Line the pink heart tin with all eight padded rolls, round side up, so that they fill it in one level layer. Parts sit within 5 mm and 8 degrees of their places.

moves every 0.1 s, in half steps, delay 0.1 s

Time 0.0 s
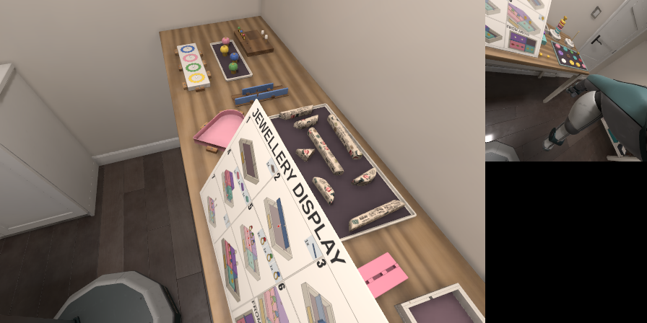C553 R423591216500600500585500447096t515488623i521606624m504606625e432461205

hold
E490506
E464522
E431543
E401561
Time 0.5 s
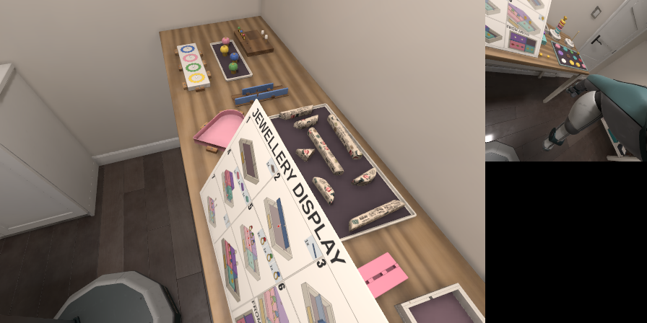C553 R423591216500600500585500447096t515488623i521606624m504606625e432461205

E388569
E395565
E422549
hold
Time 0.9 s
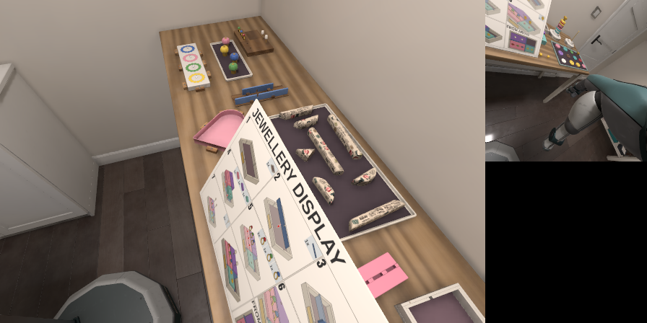C553 R423591216500600500585500447096t515488623i521606624m504606625e432461205

hold
hold
hold
hold
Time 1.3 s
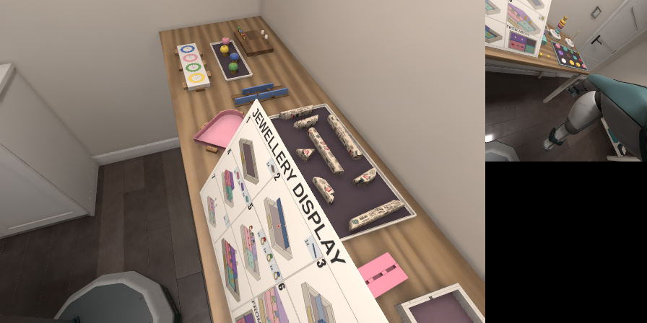C553 R423591216500600500585500447096t515488623i521606624m504606625e432461205

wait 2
B501500503
B505500510
B512500522
B519501534
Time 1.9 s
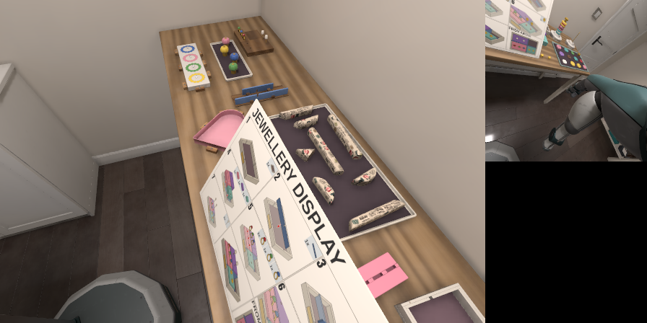C553 R424591217500600501586500449096t515488623i521606624m504606625e433461207

B524501545
B529501554
R500500502 B533502562
B538502571
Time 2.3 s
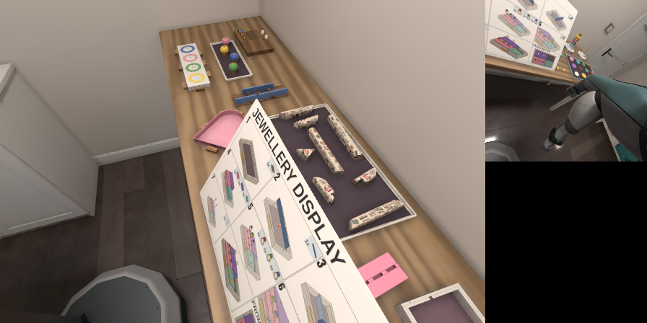C553 R436591238500600501593500463096t515488623i521606624m504606625e447461230

B541503576
B543503579
B543503581
B543503580
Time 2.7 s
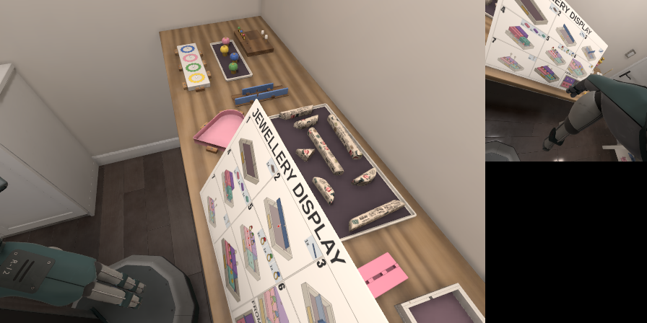C553 R447591270500600501599500486096t515488623i521606624m504606625e460461264

B542503579
B541503576
B539503571
B535503565
